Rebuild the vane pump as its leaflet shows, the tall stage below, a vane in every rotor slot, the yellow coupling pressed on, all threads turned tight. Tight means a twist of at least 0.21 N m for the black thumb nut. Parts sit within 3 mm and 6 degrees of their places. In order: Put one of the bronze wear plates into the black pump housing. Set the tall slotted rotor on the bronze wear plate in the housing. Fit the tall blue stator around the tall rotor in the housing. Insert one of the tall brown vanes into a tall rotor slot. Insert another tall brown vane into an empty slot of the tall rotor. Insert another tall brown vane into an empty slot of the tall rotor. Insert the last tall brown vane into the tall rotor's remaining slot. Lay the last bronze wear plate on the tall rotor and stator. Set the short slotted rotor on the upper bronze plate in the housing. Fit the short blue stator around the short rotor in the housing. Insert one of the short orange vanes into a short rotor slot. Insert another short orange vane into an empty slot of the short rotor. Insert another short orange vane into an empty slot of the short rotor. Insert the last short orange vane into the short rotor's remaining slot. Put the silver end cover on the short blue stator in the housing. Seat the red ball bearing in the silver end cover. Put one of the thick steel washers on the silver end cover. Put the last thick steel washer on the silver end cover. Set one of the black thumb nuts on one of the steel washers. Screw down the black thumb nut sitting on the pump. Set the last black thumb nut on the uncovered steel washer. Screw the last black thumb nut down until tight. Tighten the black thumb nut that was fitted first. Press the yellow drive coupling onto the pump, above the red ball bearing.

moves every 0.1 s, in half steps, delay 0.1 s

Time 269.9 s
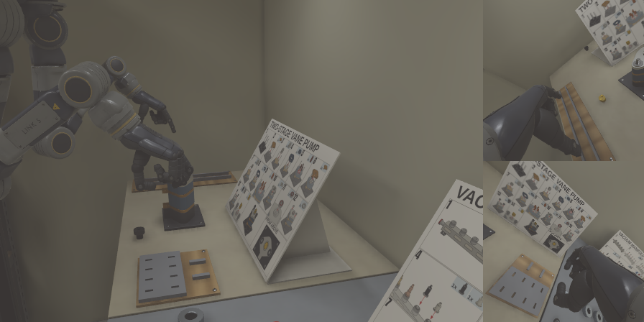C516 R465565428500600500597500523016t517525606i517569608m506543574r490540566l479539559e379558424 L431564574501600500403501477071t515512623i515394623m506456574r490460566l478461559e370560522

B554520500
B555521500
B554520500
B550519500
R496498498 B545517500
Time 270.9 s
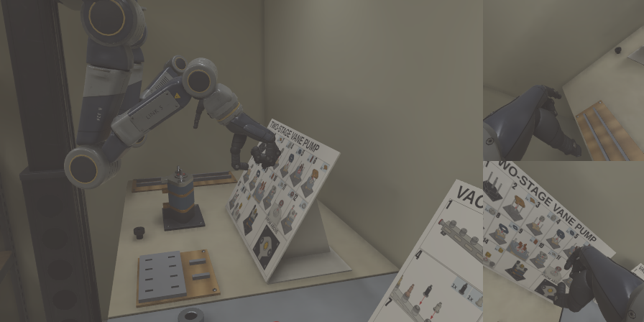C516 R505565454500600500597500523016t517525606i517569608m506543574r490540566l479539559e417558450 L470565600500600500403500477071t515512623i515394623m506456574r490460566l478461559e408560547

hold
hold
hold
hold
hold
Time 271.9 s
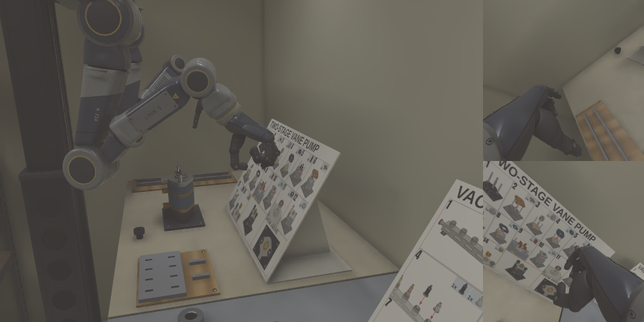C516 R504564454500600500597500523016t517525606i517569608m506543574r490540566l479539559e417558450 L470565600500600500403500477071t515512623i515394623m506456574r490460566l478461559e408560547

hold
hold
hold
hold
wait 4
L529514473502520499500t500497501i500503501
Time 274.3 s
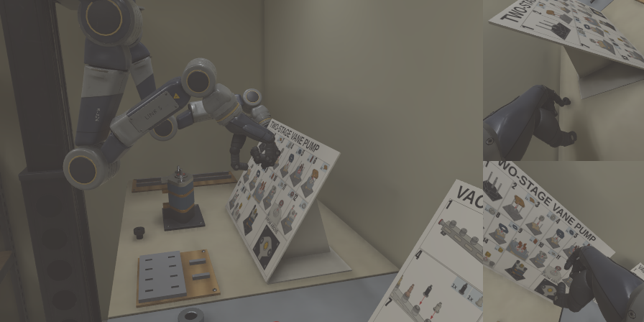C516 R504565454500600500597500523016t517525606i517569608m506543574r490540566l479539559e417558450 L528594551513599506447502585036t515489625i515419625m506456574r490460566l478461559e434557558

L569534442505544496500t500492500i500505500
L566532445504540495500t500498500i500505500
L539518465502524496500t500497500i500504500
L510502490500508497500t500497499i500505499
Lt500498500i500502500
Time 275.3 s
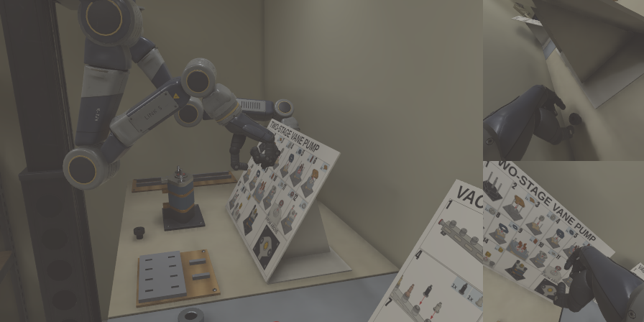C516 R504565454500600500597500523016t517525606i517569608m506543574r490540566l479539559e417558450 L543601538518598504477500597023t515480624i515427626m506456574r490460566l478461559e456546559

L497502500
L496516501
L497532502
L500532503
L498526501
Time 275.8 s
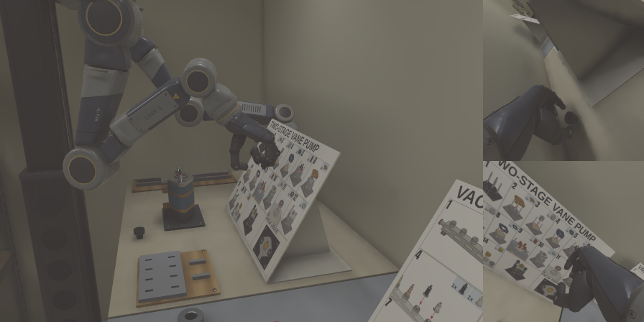C516 R504564454500600500597500523016t517525606i517569608m506543574r490540566l479539559e417558450 L543606539517598504477500597023t515480624i515427626m506456574r490460566l478461559e456546559

L497514500
hold
hold
Lt500496500i500505500
Lt500488500i500512500
Lt500495499i500505499
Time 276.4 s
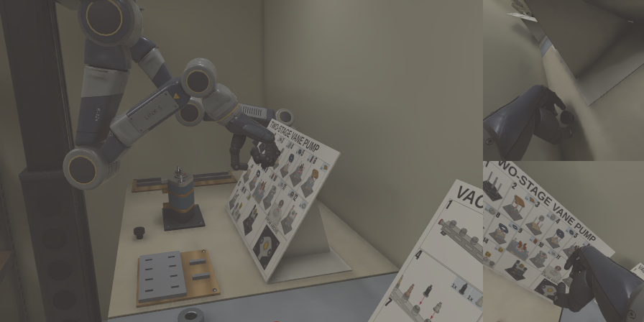C516 R504565454500600500597500523016t517525606i517569608m506543574r490540566l479539559e417558450 L543609539518598504477500597020t515478624i515429626m506456574r490460566l478461559e456545559

Lt500499500i500503500
Lt500497499i501505499
Lt500490498i501511498m500500498r500500498l501500498
Lt501485497i502515496m500500497r500500497
Lt501485496i502515495m500500497l501499497
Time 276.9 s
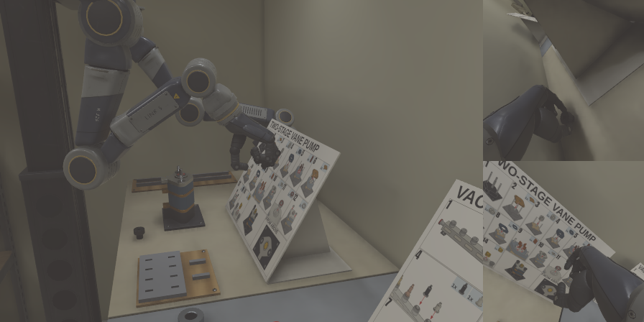C516 R504565454500600500597500523016t517525606i517569608m506543574r490540566l479539559e417558450 L543609539518598504477500597012t515474624i515435625m506456573r490460565l479461558e456545559

Lt502485496m500500497r500500497
Li502514496m500500497r500500497l501500498
Lm500500497l500500498
Lm500500497r500500497l500500498
hold
Lm500500497r500499497l500499498
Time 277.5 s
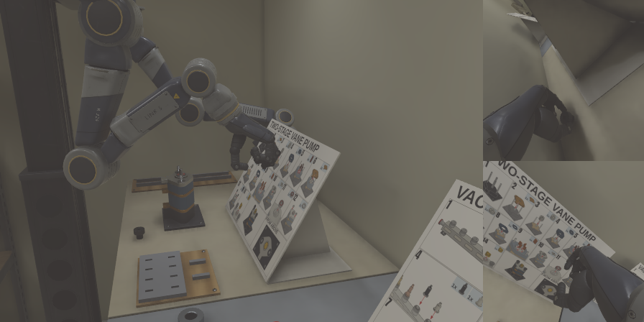C516 R504565454500600500597500523016t517525606i517569608m506543574r490540566l479539559e417558450 L543609539518598504477500597011t515473624i515435625m507456567r490460559l479460554e456545559

hold
L498498501m500500497l500499498
hold
Lm500499498r500499499l500499499
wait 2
L497474500r499499499
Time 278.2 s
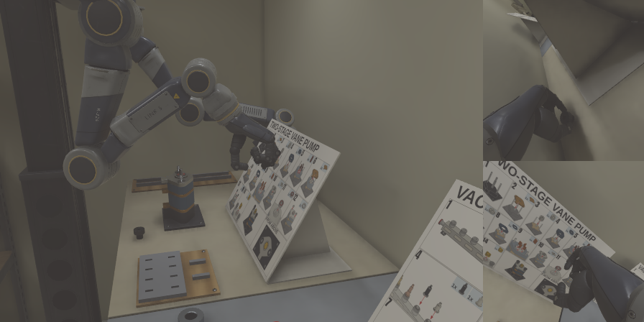C516 R504565454500600500597500523016t517525606i517569608m506543574r490540566l479539559e417558450 L543609539518598504477500597012t515473624i515435625m507455563r490458556l478458551e457545559

L492452503500502500500
L463450524500510500500
L432456547500518500500
L420456556500522500500
L417456559500522500500
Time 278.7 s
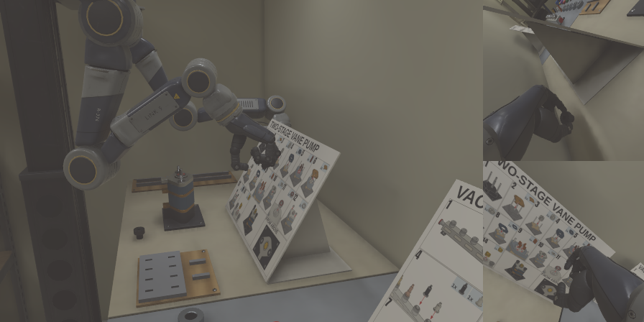C516 R504565454500600500597500523016t517525606i517569608m506543574r490540566l479539559e417558450 L534597546519598503487500599012t515473624i515435625m507455563r490458556l478458551e450549561

L417458559500520500500
L417458556501518502500
L418458555500514503500
L420458556500508503500
L418456558
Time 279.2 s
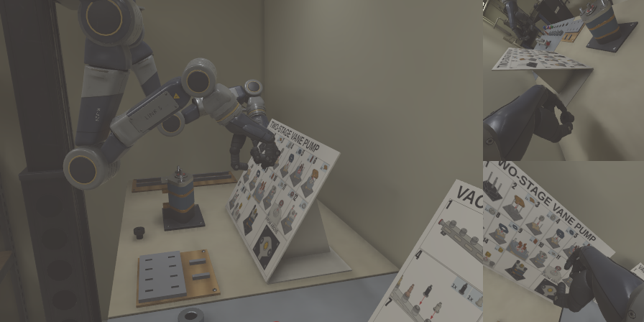C516 R504565454500600500597500523016t517525606i517569608m506543574r490540566l479539559e417558450 L511586561519598500502500600012t515473624i515435625m507455563r490458556l478458551e438554564

L418458555501498502500
L431464548501492502500e463508518
L442470539498490501500e455502540
L447472536498490501500e449498549
L445472537500488503500e445496547
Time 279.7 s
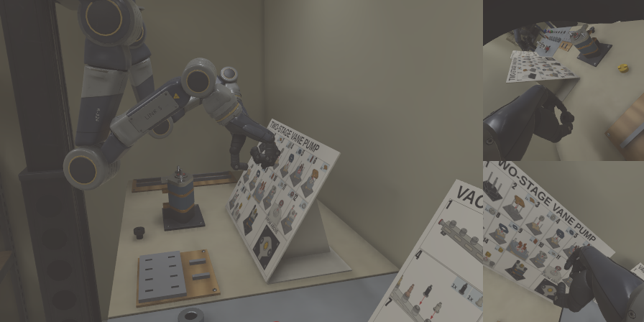C516 R504564454500600500597500523016t517525606i517569608m506543574r490540566l479539559e417558450 L492575575519598501497500600012t515472624i515435625m507455563r490458556l478458551e427557569

L441470538498486501500e441494545
L438466540500484500500e437490543
L432462547500480500500e432484542
L430464546498480501500e431482538
L453478528498488501500e457488523
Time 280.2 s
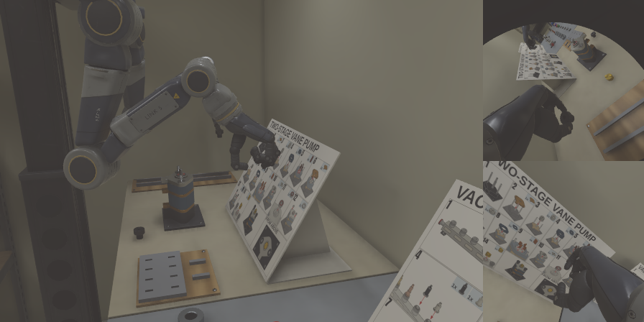C516 R504564454500600500597500523016t517525606i517569608m506543574r490540566l479539559e417558450 L475566587519598504481500598012t515472624i515435625m507455563r490458556l478458551e410555580

L484492509
hold
hold
L499500498501500502500
hold
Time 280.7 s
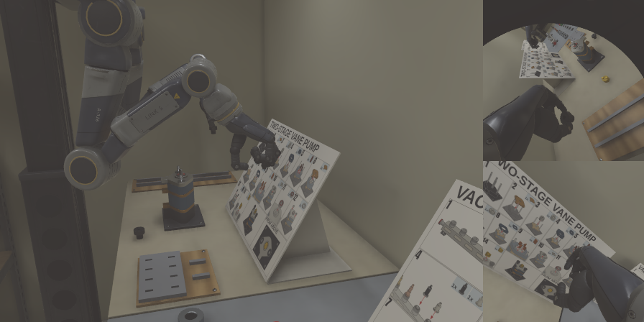C516 R505565454500600500597500523016t517525606i517569608m506543574r490540566l479539559e418558450 L472565589518598504477500597012t515472624i515435625m507455563r490458556l478458551e404553583

hold
hold
hold
hold
hold
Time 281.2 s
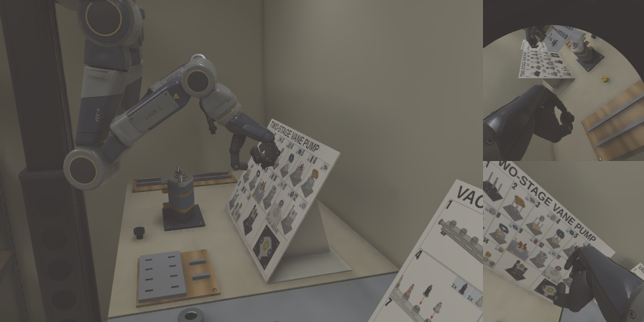C516 R504564454500600500597500523016t517525606i517569608m506543574r490540566l479539559e417558450 L472565589518598504477500597012t515472624i515435625m507455563r490458556l478458551e404553583

L498498497
hold
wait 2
B497499500
B489496500
B477491500
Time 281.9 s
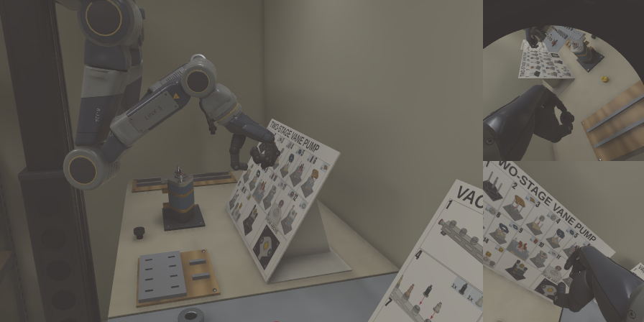C516 R503565453500600500597500523016t517525606i517569608m506543574r490540566l479539559e416558449 L471565588517598504477500597012t515472624i515435625m507455563r490458556l478458551e402553582

B465487500
B456483500
B449480500
B444478500
B443478500
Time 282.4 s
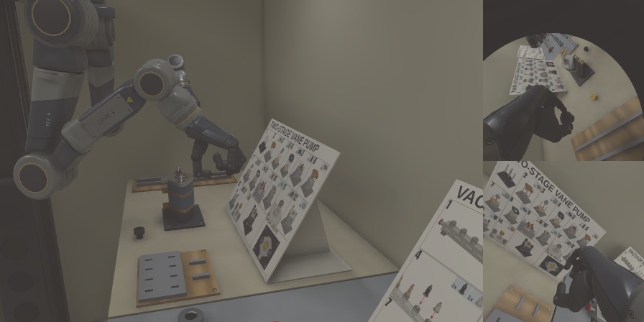C516 R482564439500600500597500523016t517525606i517569608m506543574r490540566l479539559e398558438 L450564575518598504477500597012t515472624i515435625m507455563r490458556l478458551e385553570

B444479500
B448480500
B454482500
B463486500
B473490500
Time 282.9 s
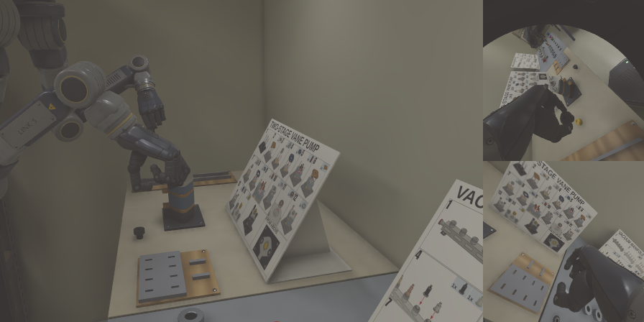C516 R457564422500600500597500523016t517525606i517569608m506543574r490540566l479539559e373558420 L424564557518598505477500597012t515472624i515435625m507455563r490458556l478458551e359553553

B484494500
hold
hold
hold
L500500500
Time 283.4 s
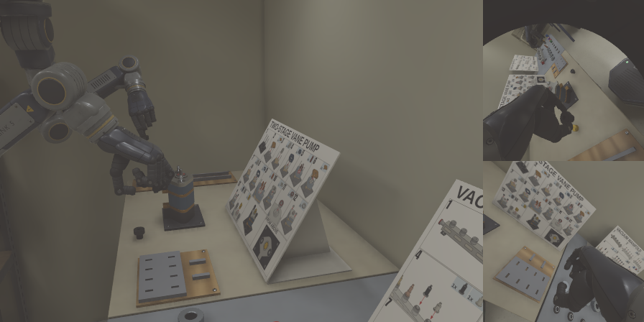C516 R452565419500600500597500523016t517525606i517569608m506543574r490540566l479539559e365558415 L420565554518598504477500597012t515472624i515435625m507455563r490458556l478458551e352553548

hold
hold
hold
hold
hold
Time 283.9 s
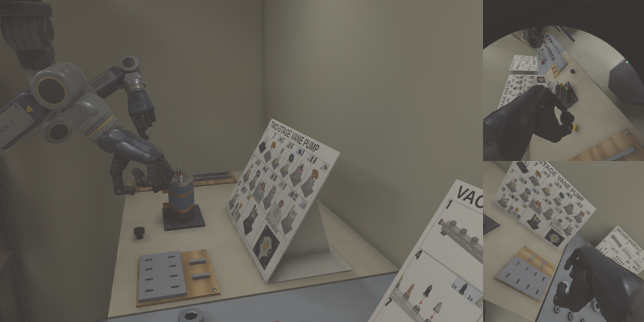C516 R452564419500600500597500523016t517525606i517569608m506543574r490540566l479539559e365558415 L419565554518598504477500597012t515472624i515435625m507455563r490458556l478458551e352553548

L533492480500474500500e497500500
L562484460500446500500e504506489
L572482453500438500500
L574484451500436500500
L569488452499436498500
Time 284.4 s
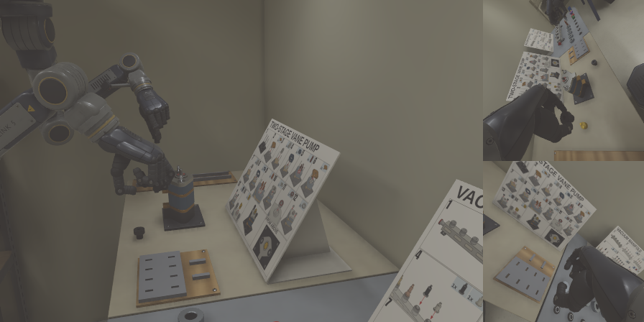C516 R452564419500600500597500523016t517525606i517569608m506543574r490540566l479539559e365558415 L433562547514598511443499582012t515472624i515435625m507455563r490458556l478458551e354554547

L562492453500436497500
L550498450502436499500
L540504447500438497500
L530510444500438497500
L522516443500436500500
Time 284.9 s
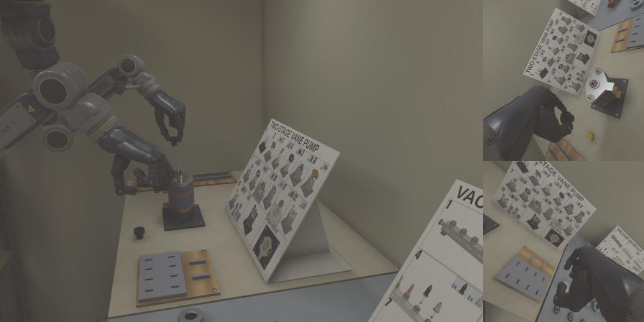C516 R452564419500600500597500523016t517525606i517569608m506543574r490540566l479539559e365558415 L448562534506598517406499535012t515472624i515435625m507455563r490458556l478458551e360557538

L516520442500436500500
L513524445500440500500
L509532456502452499500
L505538471500466497500
L501526484499482498500
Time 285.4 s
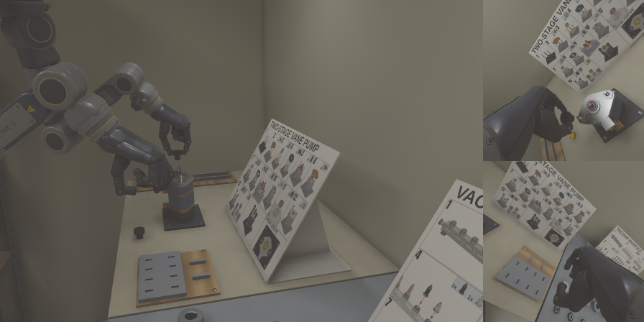C516 R452565419500600500597500523016t517525606i517569608m506543574r490540566l479539559e365558415 L452570520496598518402500483012t515472624i515435625m507455563r490458556l478458551e365558533

hold
hold
hold
hold
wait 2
L497500502
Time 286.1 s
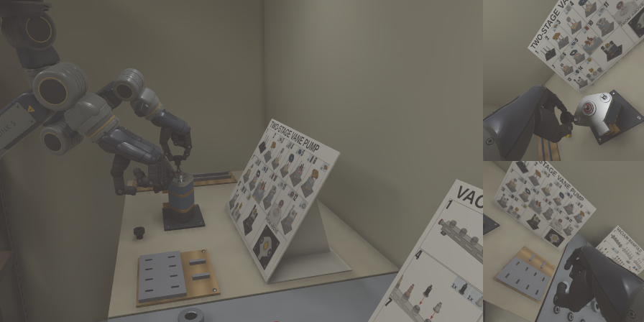C516 R452565419500600500597500523016t517525606i517569608m506543574r490540566l479539559e365558415 L452572519496598518402500478012t515472624i515435625m507455563r490458556l478458551e365559532

hold
hold
L497498500
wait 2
L500502500500498500500
L501506502
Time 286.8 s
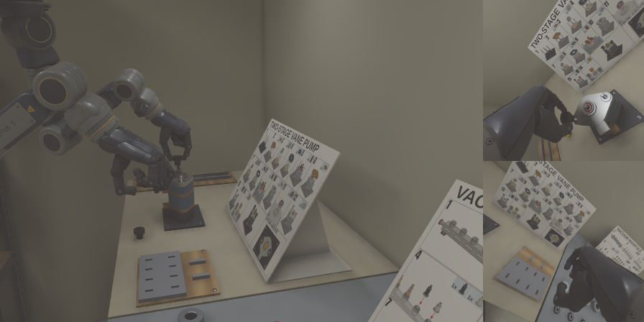C516 R452565419500600500597500523016t517525606i517569608m506543574r490540566l479539559e365558415 L452572519496598518402500478012t515472624i515435625m507455563r490458556l478458551e365559531

L498508501
L498506501
L497506500
L497508500
L497508500
